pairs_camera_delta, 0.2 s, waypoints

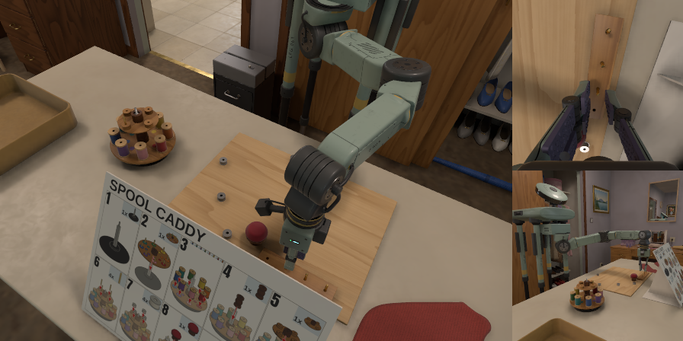R 73 172 708, -6 67 74, -38 67 -64, 20. Base. Camera 709, 5 -68 -73

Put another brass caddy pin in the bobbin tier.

position x=-1 y=+3 z=+4 rotation rx=-0.4 ry=+0.3 rz=+0.0
